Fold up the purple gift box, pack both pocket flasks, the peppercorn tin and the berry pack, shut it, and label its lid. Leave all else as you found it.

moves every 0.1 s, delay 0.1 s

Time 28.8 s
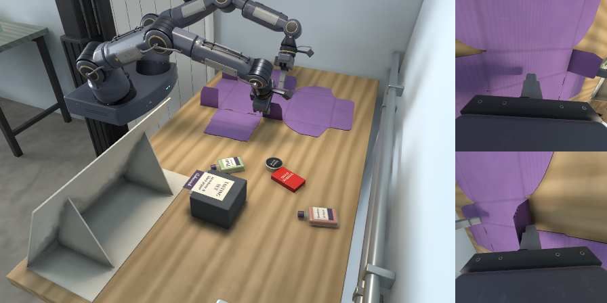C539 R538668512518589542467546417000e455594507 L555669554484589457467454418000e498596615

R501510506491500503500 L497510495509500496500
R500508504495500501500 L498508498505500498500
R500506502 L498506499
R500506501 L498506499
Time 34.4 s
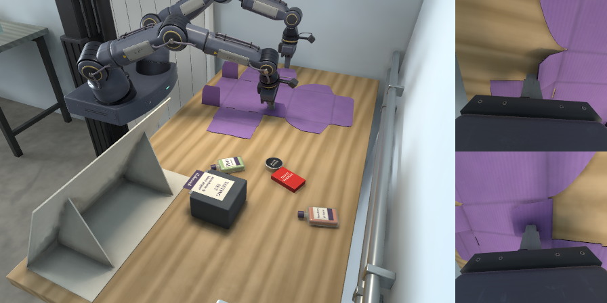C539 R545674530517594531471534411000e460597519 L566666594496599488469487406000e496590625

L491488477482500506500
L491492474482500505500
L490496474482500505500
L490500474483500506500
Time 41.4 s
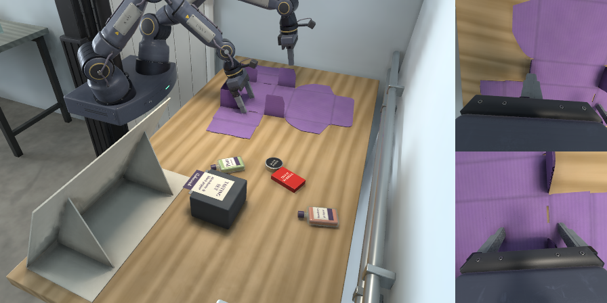C539 R523675537540591487470500405109e441569547 L575653575521598493469500405000e492586614

L524534492498500493500
L509542497498500493500
L496527501
L489507503
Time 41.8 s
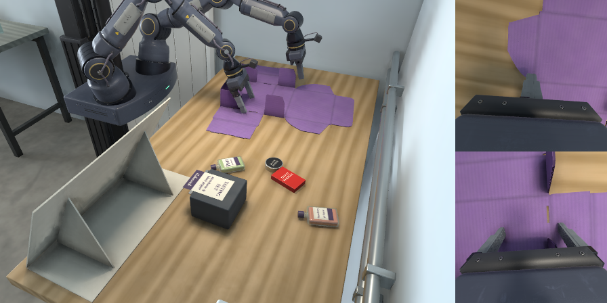C539 R523675537540591487470500405109e441569547 L579666574527596491469500405000e495591613

L486494504
L486488504
L483486505
L480485505
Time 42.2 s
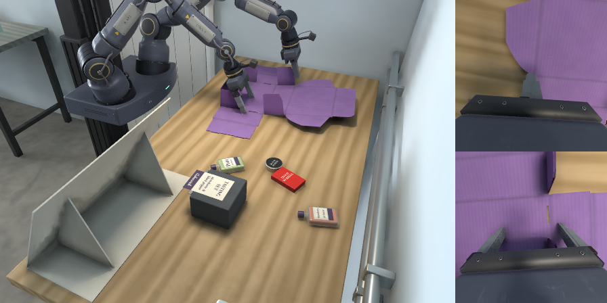C539 R523675537540591488470500405109e441569547 L573662575528595491469500405000e491583616

L478485506500500500500
L475488508500500500500
L472490509500500498500
L470493510499500495500
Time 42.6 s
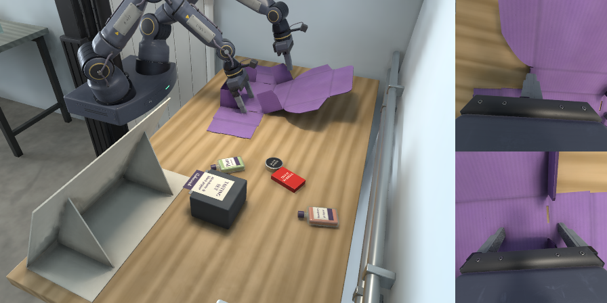C539 R523675537540591488471500404110e441569546 L565655578533594489469500405000e483572622

L469498510498500494500
L469503510498500494500
L469507510499500494500
L472511509499500495500
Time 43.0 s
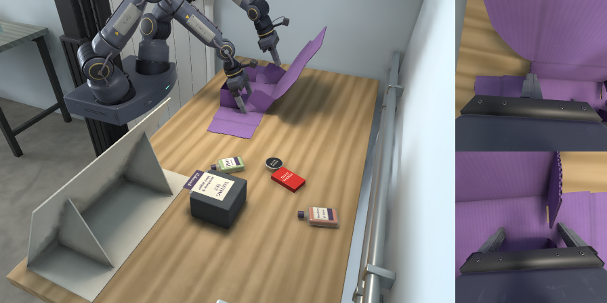C539 R523675537540591488471500404110e442569546 L551653583545588485468500405000e471561627

L478512507499500496500
R498515498 L483512506499500497500
R498512498499502498500 L491509503
R498508498499502497460
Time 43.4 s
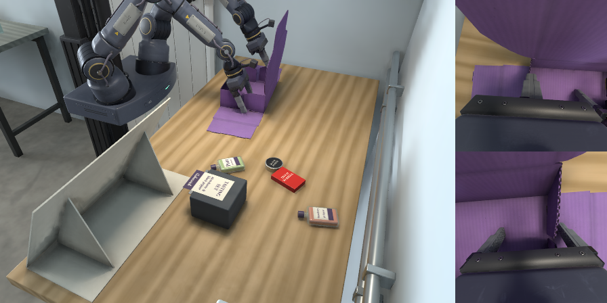C539 R523675537540591488471500404110e441569547 L545656585549586483468500405000e465557628

R499505496499503497500
R500503492499503496460
R498503488
R495504484500500497460
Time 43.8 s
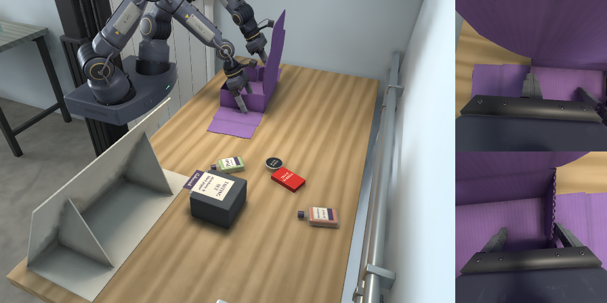C539 R523674534542590485469499405078e441569548 L545656585548586484468500405000e465557628

R494505483501499498460
R493506483501499498460
R495505486501500498460 L499504500
R496505489501500498460
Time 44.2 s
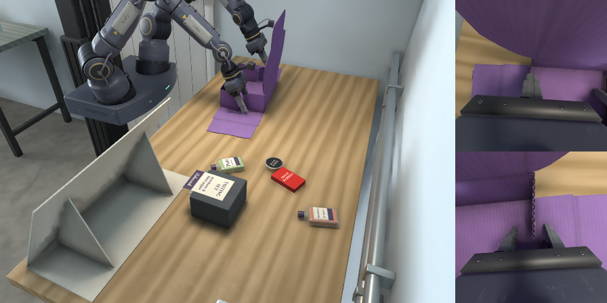C539 R521674528541590485468499405033e440567544 L545656585548586484468500405000e465557628

R497505494501499498460
L499504500500500500500
hold
R498506499
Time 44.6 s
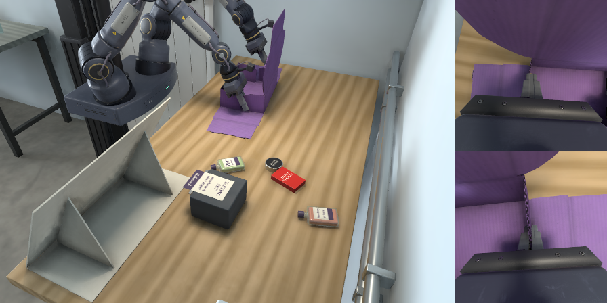C539 R521674527542590486469500405003e440567541 L545656585549586484468500405000e465557628

R497511499
R497515499
hold
L500504500
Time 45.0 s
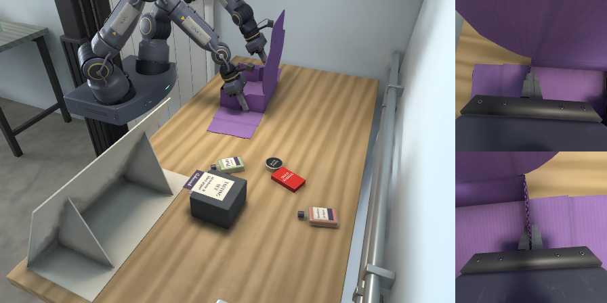C539 R521674527543589486469500405002e440567541 L545656585549586484468500405000e465557628

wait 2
R497508499 L500494500
R497502499 L501485503501500502500
R497500499 L504482517504500507500
R497500497 L505486533506500512500
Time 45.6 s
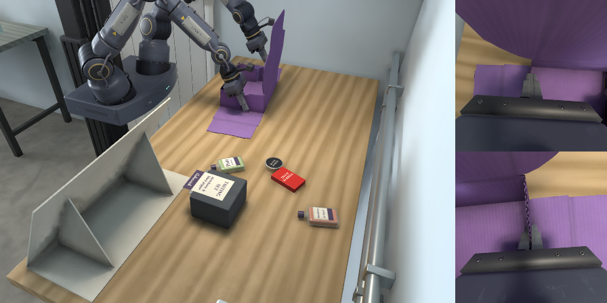C539 R521674527543589486469500405002e439567542 L546652586546587485468501405000e465557632

R493500486499502499500 L507493543507501515500
R488500474499503499500 L508502546507501517500
R486500468500504500500 L507517541507501517500
R487501470500504500500 L506529536507501516500
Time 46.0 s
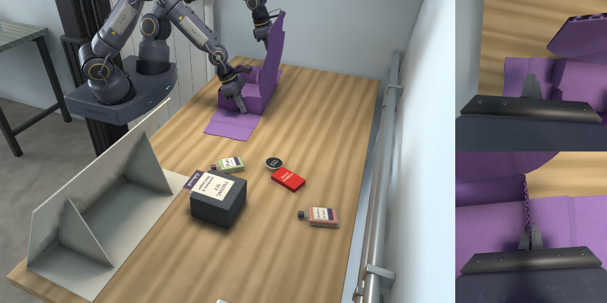C539 R517674520542589485466500406002e438565537 L550651605525597494467503406000e472563637

R492506483 L503537528507501515500
R495511493 L501542523507501514500
R497512497 L501538512505501509500
L500531503
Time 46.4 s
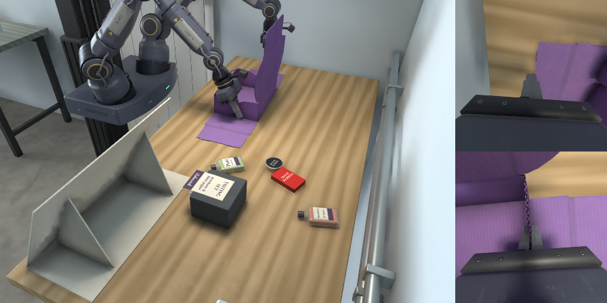C539 R515674514542589484463500407002e438564534 L551668617503600504464505407000e485574635

L499520500
L499511499
L500504499
hold
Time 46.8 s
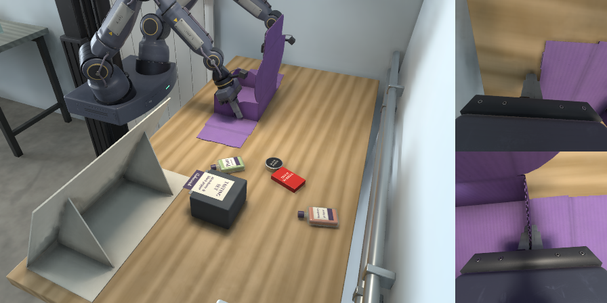C539 R515674514542589484463500407002e438564534 L551676617502600505464505407000e487577634

hold
L499500493
L499500487
L499498488
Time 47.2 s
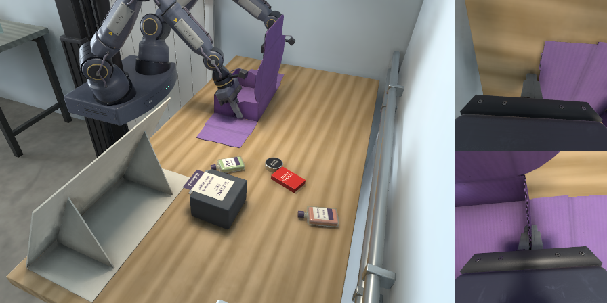C539 R515674514542589484463500407002e438564534 L551676615502600505464505407000e487577633

L499494493500501500500
L498486493
L497479491
L495476488497500500500
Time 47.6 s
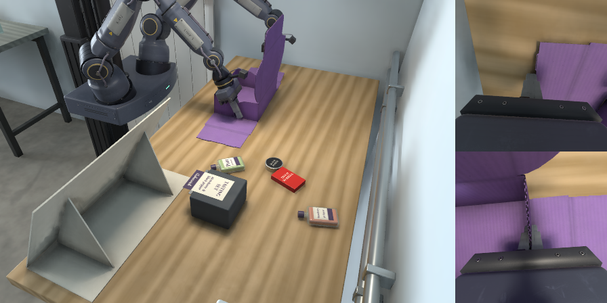C539 R515674514542589484463500407002e438564534 L551671614502600506463506407000e485575632

L494478486495500501500
L494483485494500502500
L496490489494500503500
L501504503497500501500
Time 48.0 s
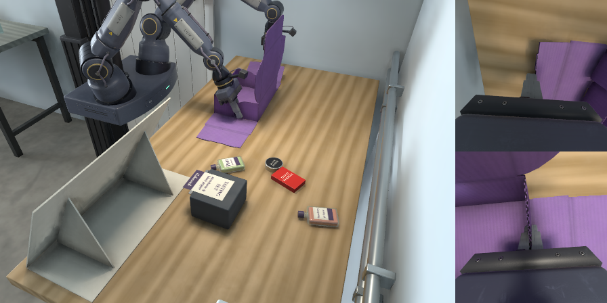C539 R515674514542589484463500407002e438564534 L550664610499600500463499407000e483572634

L507519517501500499500
L506529517504500499500
L503531509505500498500
L500519502
